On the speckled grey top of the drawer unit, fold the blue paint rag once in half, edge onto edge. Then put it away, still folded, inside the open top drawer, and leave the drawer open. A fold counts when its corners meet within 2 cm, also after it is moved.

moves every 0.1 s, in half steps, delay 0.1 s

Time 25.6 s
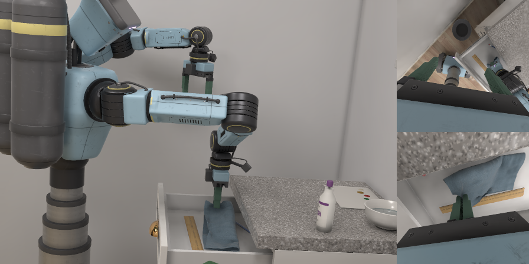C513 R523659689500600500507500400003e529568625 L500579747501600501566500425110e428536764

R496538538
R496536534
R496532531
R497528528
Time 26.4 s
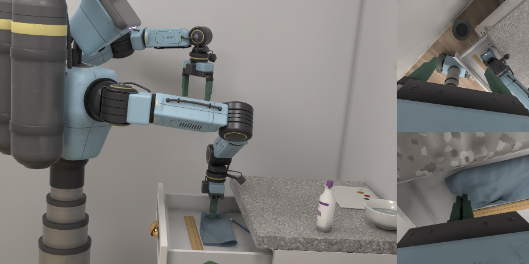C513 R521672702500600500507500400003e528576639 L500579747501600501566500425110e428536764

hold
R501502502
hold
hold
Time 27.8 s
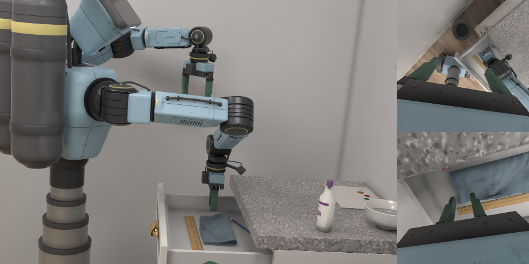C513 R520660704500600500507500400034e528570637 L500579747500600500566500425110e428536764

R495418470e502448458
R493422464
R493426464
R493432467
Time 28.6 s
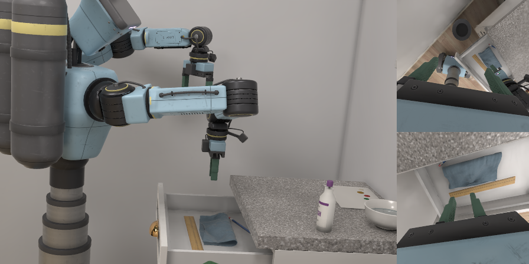C513 R518633692500600500508500400034e527557620 L500579747500600500566500425110e428536764

hold
hold
hold
hold
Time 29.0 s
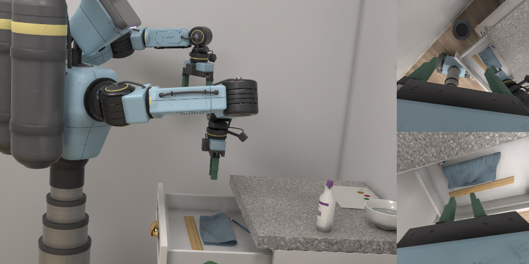C513 R518633692500600500507500400034e527557620 L500579747500600501566500425110e428536764

hold
hold
hold
hold
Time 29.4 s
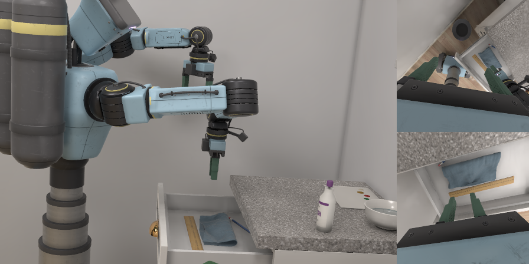C513 R518633692500600500507500400034e527557620 L500579747501600501566500425110e428536764

done
